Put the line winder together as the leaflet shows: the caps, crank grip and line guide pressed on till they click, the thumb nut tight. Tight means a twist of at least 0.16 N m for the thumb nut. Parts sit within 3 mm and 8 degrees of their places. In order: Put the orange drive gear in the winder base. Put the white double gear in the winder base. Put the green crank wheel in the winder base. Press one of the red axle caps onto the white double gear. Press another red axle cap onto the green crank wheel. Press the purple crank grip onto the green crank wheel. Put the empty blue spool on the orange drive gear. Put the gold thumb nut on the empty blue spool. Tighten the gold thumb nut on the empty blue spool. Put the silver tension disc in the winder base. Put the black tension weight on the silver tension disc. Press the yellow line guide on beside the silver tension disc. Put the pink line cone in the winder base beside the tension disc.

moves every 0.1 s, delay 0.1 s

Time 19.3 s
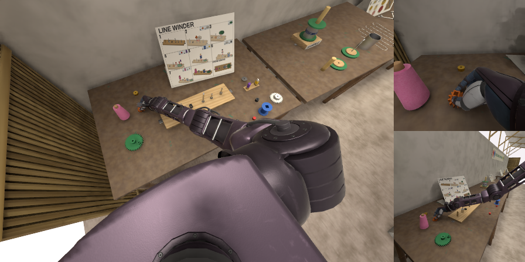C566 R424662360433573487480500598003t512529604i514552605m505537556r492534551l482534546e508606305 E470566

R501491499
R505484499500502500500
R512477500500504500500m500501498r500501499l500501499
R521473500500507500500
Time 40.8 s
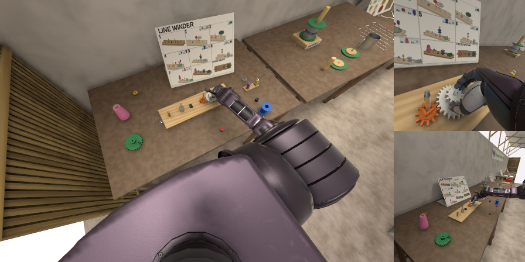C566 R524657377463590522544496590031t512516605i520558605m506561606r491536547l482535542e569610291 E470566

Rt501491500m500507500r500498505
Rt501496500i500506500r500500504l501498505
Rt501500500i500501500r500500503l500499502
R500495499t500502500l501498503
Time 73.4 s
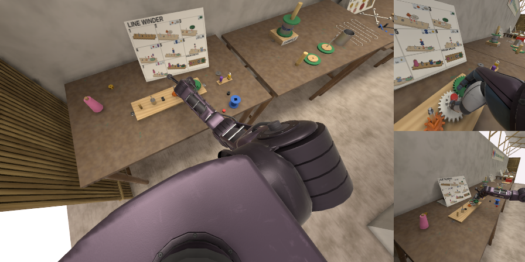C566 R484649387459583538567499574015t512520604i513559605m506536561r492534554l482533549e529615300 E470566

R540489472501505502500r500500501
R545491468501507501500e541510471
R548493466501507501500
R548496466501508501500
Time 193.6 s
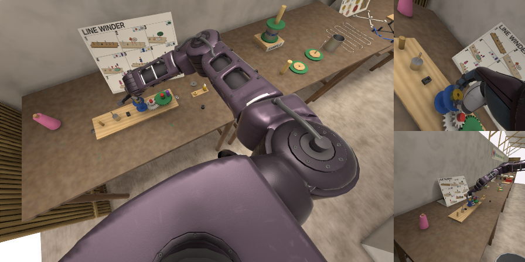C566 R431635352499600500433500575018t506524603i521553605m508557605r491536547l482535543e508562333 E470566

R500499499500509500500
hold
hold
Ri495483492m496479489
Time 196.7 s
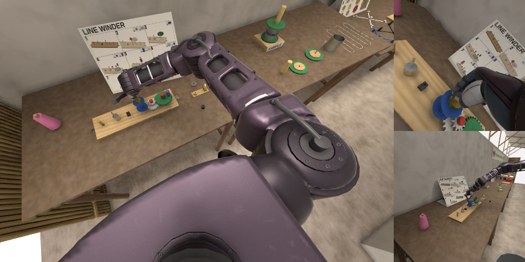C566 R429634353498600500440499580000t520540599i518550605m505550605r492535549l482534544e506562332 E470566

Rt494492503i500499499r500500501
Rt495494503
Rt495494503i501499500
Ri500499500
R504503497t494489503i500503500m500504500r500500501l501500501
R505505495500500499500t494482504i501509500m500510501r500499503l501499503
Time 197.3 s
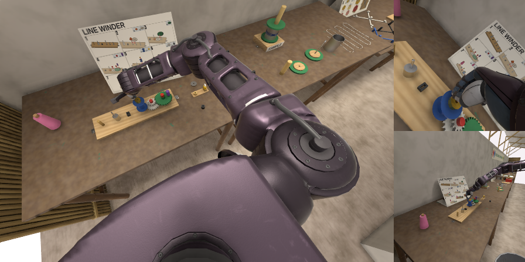C566 R428633353498600500440499580000t519539601i518549605m505548604r492535551l482534546e506562332 E470566

R506505495t494477504i501513500m500513501l500499503
Rt493473505m500510501r500499503l500499503
Rt492469505
Rt491468504i501502500m500502500r500500502
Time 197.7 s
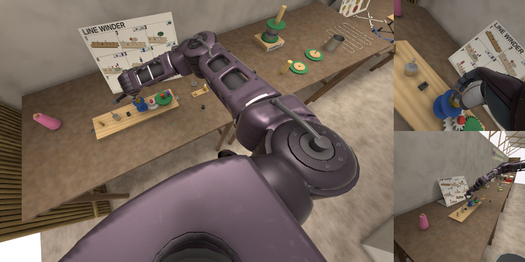C566 R429633352498600500440499580015t517533601i519561605m505561605r492534554l482532549e507562332 E470566

Rt491470502
Rt492472501
Rt496482501
Rt502506501
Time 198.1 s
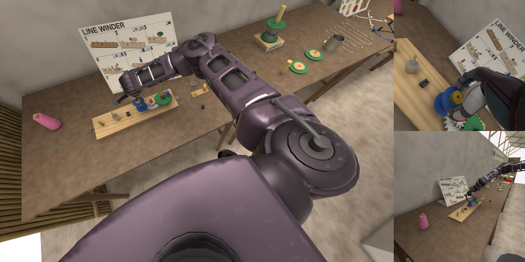C566 R430635352499600500440500580047t508503604i520562605m505562605r492534556l482532550e506563332 E470566

Rt504514501
Rt504514500
hold
Rt501503500
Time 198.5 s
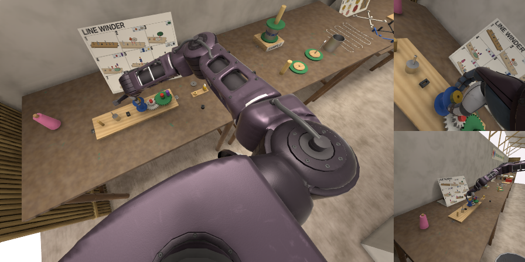C566 R430634352499600500440499580035t512514604i520562605m505562605r492534556l482532550e506563332 E470566

hold
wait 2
R500499499500497500500
R500499499500494500500
R501500499500490500500
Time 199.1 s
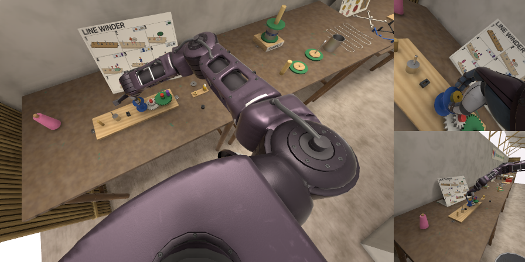C566 R430634352499600500437499578034t512516604i520562605m505562605r492534556l482532550e507563332 E470566

R501500499500488500500
R501500499500485500500
R501499499501483499500
R501500499501482499500
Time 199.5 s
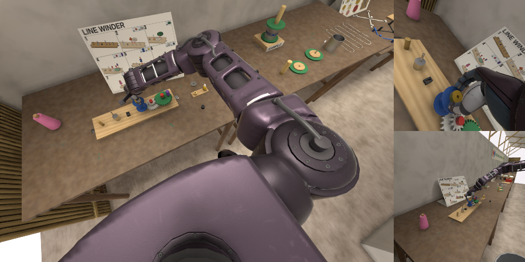C566 R430635352499600500424500565034t512516604i520562605m505562605r492534556l482532550e509562333 E470566

R501499499500483500500
R501499499500484500500e501492502
R501499499500486500500
R500500498500487500500
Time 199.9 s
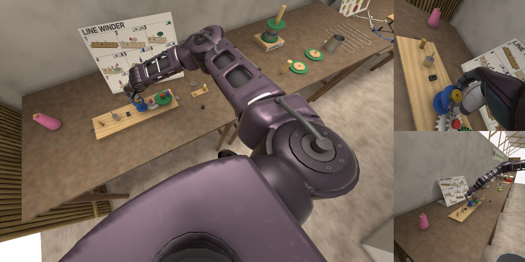C566 R430635352500600500412500547034t512516604i520562605m505562605r492534556l482532550e510559334 E470566

R500500498500489500500
R501500499500491499500
R501499499500492500500
R500499499500494500500
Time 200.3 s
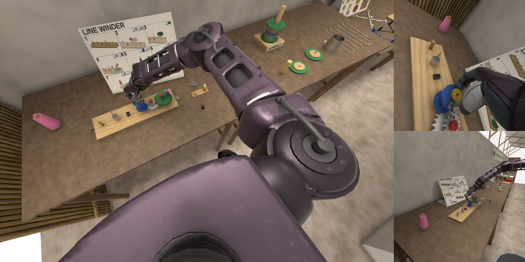C566 R431635352500600500407500536034t512516604i520562605m505562605r492534556l482532550e510559334 E470566

R500499499500495500500
hold
R500500498
hold
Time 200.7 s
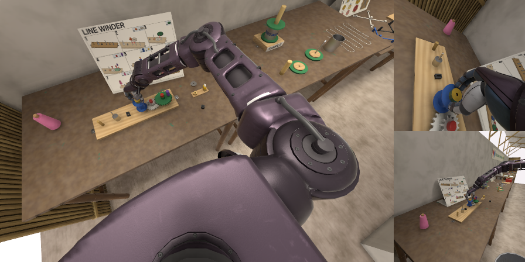C566 R431635352500600500405500530034t512516604i520562605m505562605r492534556l482532550e510559334 E470566

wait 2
R500499499t500503500i500499500m500498500
R500498499t501509499i499496500m500495499r500500498l500501499
Rt500504500i499498500m500498500r500500499l500501500
Rt500499500m500501500r500500501
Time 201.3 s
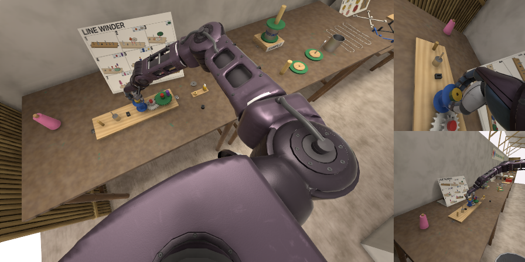C566 R431635352500600500405500531029t513519604i520561605m505560605r492534555l482532550e511559334 E470566

Rt500496500i500501500r500500501
hold
Rt500499500
R501500504
R505501514
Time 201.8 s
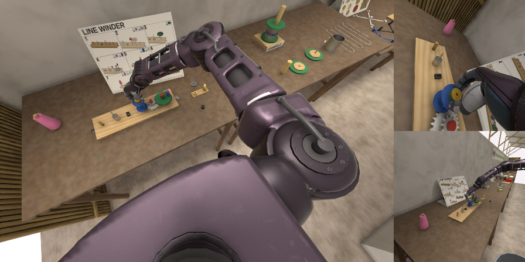C566 R431635353500600500405500530031t513518604i520561605m505561605r492534555l482533550e511559334 E470566

R501501519
R492500516
R486499501
R490499483e492490498
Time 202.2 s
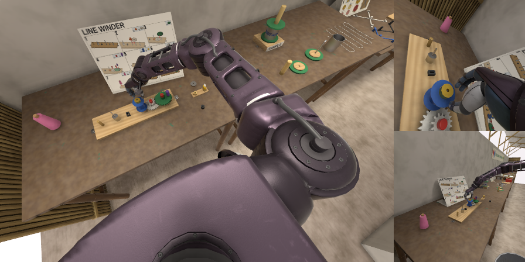C566 R429635358500600499405500531031t513518604i520561605m505561605r492534555l482533550e508562332 E470566

R493500473501500500500
R488499469
R494500470t507502500e501499500
R512499475t509508500e521501507
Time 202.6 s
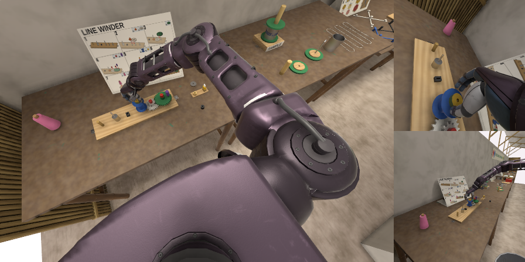C566 R426635350500600500405500530037t509511605i520561605m505561605r492534555l482533550e506558332 E470566

R526500491t503505500e529499510
R521499511t500501500
R512499524
R512500531m499496499
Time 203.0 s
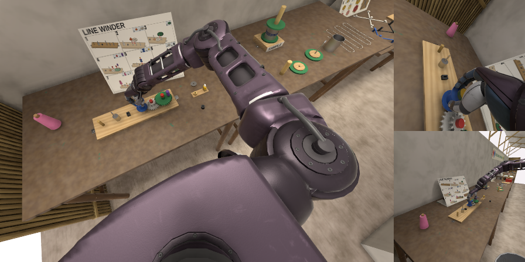C566 R433635348499600500405500530033t514518604i520561605m507567606r492534555l482533550e513558335 E470566

R505501529m498491498
R488500526m499491498
R476500507i499492499m500498500
R480499486i500498500
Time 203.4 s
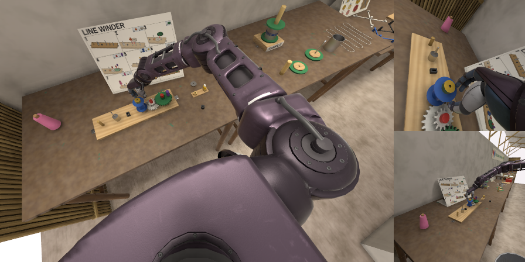C566 R431635358500600500405500530030t513518604i520562605m505559604r492534555l482533550e511560334 E470566

R487499472m500502501
R488498469i500501500
R494499470
R513499476t508508500e518498507
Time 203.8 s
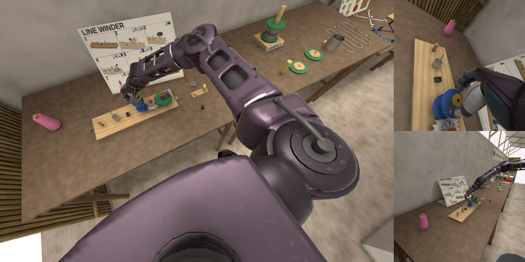C566 R426635349500600500405500530036t510512604i520561605m505561605r492534555l482533550e506559332 E470566

R526500492t503504500e527497510
R521499511t500501500
R512499524
R512500531m499496499
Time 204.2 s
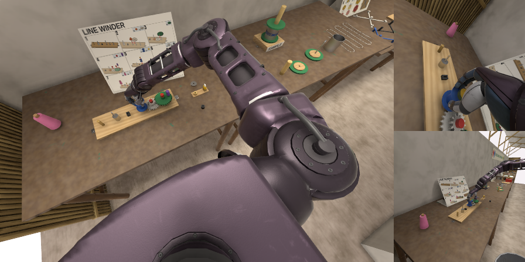C566 R433635348499600500405500530033t514518604i520561605m507566606r492534555l482533550e513557335 E470566

R509500528m498491498
R500500520i498495500m499490498
R489500503i498491499m499497499
R485499486i499496500m500501500e485496496
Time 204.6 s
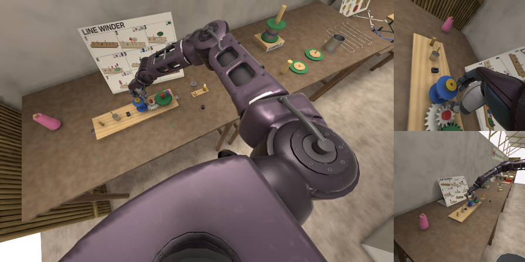C566 R434635357500600500405500530030t513518604i520562605m505559605r492534555l482533550e513558334 E470566

R488499480i500499500
Ri500501500
hold
hold
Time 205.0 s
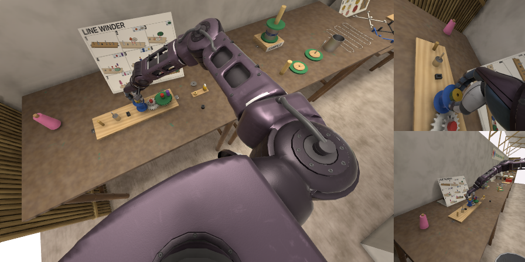C566 R431635352500600500405500531030t513518604i520560605m505561605r492534555l482533550e510557334 E470566

hold
Rt500505500i500496500m500496500
hold
Rm500496500
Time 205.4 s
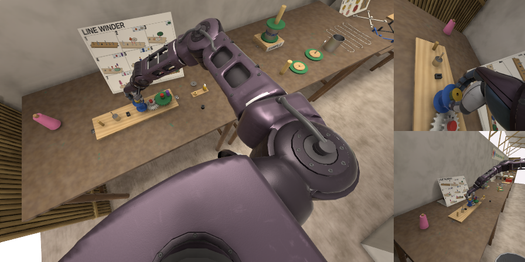C566 R431635352500600500405500531027t513520604i520559605m505559605r492534555l482533550e509557334 E470566

Rt500499500i500496500m500495500
Ri500496500m500501500
Rt500501500i500501500m500499500
Rt501517496i499495499m500494498r500500499l500500499
Rt503529490i499488496m499487495r500500497l500500498
Rl501500498
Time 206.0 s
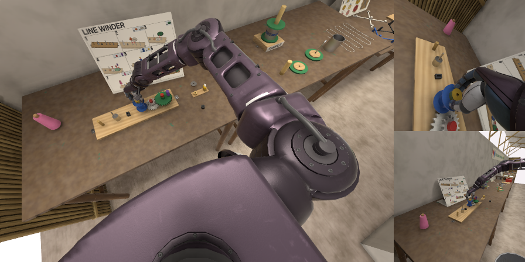C566 R431635352500600500405500531023t513521605i520557605m506557605r492534555l482533550e509557334 E470566

Rt502526490i498486495m499486494l501500498
R499499498t502526489m500486494r500500498l501501498
Rt502527489i498486495m500486494r500500498l500500498
Rt502528488r500500498l500500498
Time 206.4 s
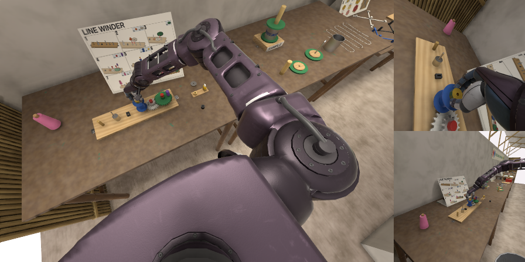C566 R431635352500600500405500531020t513523604i520555605m505556605r492534552l482534547e509557334 E470566

Rt502529488i498485495m500485494r500500498l500500498
Rr500500498
Rt503532485i497483494m499483493r500500498l500501498
Rt503535482i497482493m499482491r500501498
R499499498
R499499498l500501499
Rr499501499
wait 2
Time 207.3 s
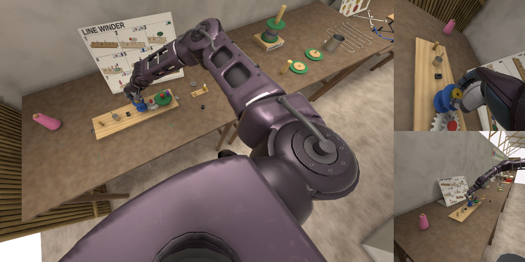C566 R431635352500600500405500531019t513523604i520555605m505555605r492535547l482535543e509557334 E470566

R499499498500507500500
R499499498500513500500
R499499498500518500500
R499499498500518500500
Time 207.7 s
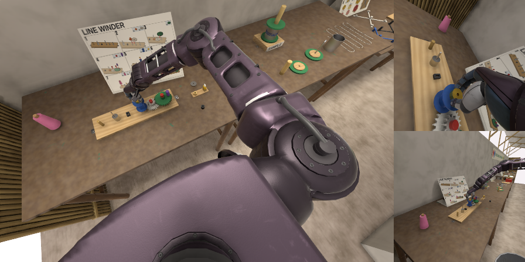C566 R431635352500600500410500543019t510523604i520554605m505556605r491535547l482535543e509557334 E470566

R500499499500519500500
R500499499501519500500
R500499500501519500500t510535483m499481491r500501500e495504498
R500499500500519500500
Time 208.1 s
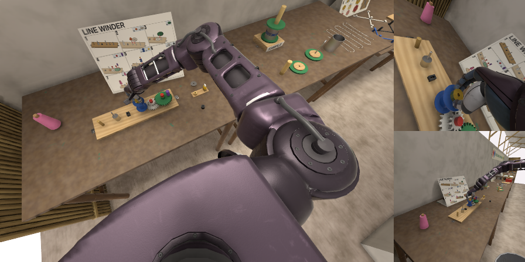C566 R431635352500600500423500564018t505524603i520553604m506557605r491535547l482535543e509559333 E470566

R500499500500519500500t514535483i497485494m498480491
R501499500500519500500
R501499500501519500500t517535483m499480490
R500499499500499500500
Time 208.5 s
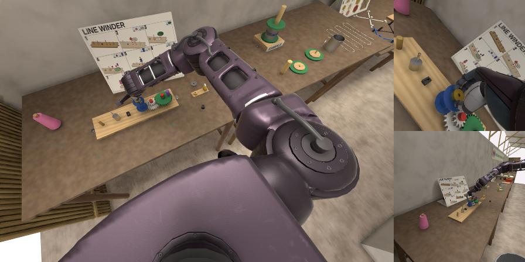C566 R431635352499600500438500578016t503525603i520552604m501556605r491536547l482535543e507560332 E470566

Rt520534483i497485494
hold
Rt520535482i496484493m503481491
hold
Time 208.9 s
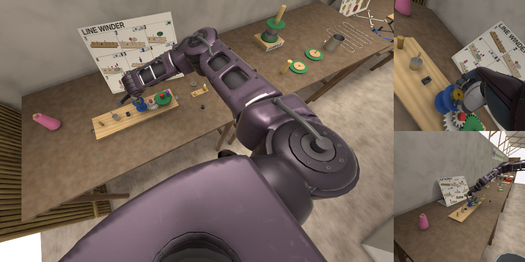C566 R430635352499600500435500576016t505525603i521553604m501555605r491536547l482535543e507561332 E470566

hold
R499499498500504500500
R498499496500509500500t518536481i498480492m502485492
R498499496500509500500
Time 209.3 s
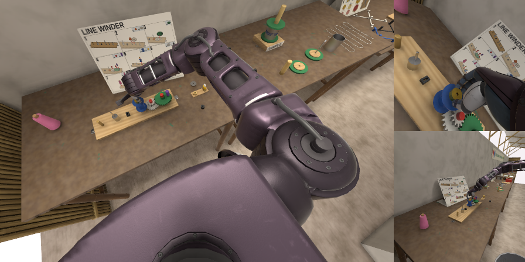C566 R431635352500600500438500579018t507524604i518555605m502553604r491536547l482535543e506561332 E470566

hold
hold
Rt514532485i499482494m501487494
R497498495t508514496i500492498m501495498
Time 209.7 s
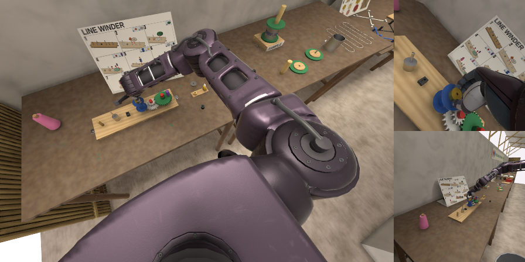C566 R431635352500600500442500581017t508524604i518556605m503552604r491536547l482535543e506561332 E470566

Rt499499500i501500500m500502501
Rt499497500i499502500m499504501
Rt500495500i499504500m499505500
R498499496t503490500i500509500m500510500r500500501l500498502
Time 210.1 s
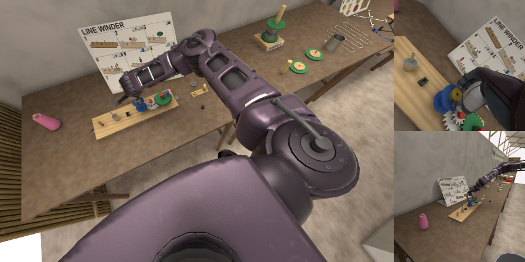C566 R430635352500600500442500581025t507521604i518559605m502557605r491536547l482535543e506561332 E470566

Rt505491500i501507500m502510500r500497503l500499502
Rt504495501i502502500m503508500r500498505l501498505
Rt503500501m502501500r500499503l501499503
R501500500m501498500r500500502l500500502
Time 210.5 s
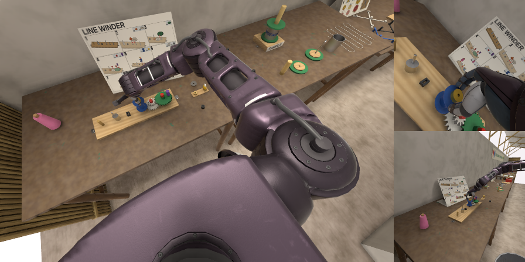C566 R430635352499600500442500581040t511513604i519565605m504567605r491534551l482533546e506561332 E470566

Rr500500502l500500501
R501500499l500500501
Rr500500502l500500501
Rr500500502l500500501
Rl500500501
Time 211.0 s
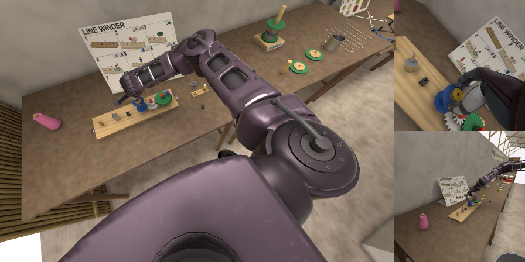C566 R431635352499600500442500581037t512515605i520563605m505564605r491534554l482533548e506561332 E470566

R500495499
R500487499r500500501l501500501e500489502
R503481504500501501500
R510483515499502502500
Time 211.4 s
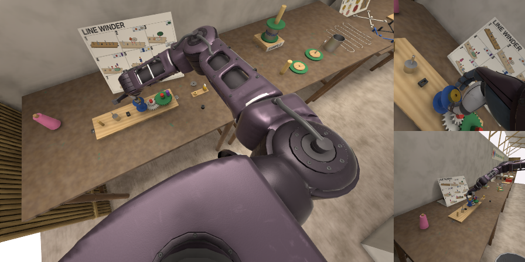C566 R431632352499600500442500581037t512514605i520563605m505564605r491534555l482533549e506560332 E470566

R518486529497504504500
R525489541496505506500
R530490547495507508500e530497509
R535491548495508509500e532498508
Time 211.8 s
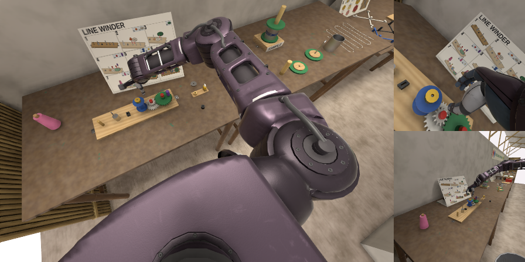C566 R438627364493600496446500584037t512514605i520563605m505564605r491534556l482533550e514557335 E470566

R539492545495509510500e536499506
R544493543494510511500e539500504
R548497538494510511500
R551499535495510512500
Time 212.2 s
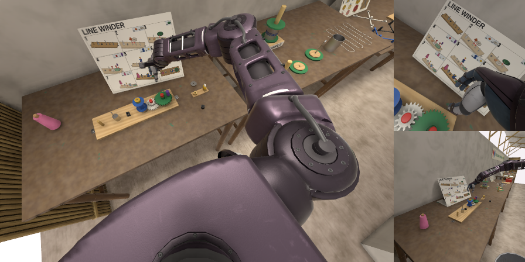C566 R455624383477597489459500591037t512514605i520563605m505564605r491534556l482533550e531557338 E470566

R554502531496510512500
R556505527496511513500
R556510522496511513500e537510495
R557516517497510512500
